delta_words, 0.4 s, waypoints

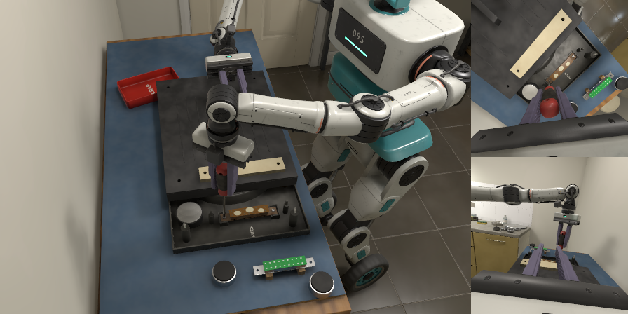R 11 794 931, 17 5 -98, -99 0 -17, 32. L -23 856 687, 0 100 0, 88 0 -47, 33. Base. Camera 1020, 1 74 67, 100 -1 0

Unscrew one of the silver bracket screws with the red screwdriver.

R left 1 near 1 tipaway 0 L down 5 tipaway 1 ccw 54 close 14 B500500500
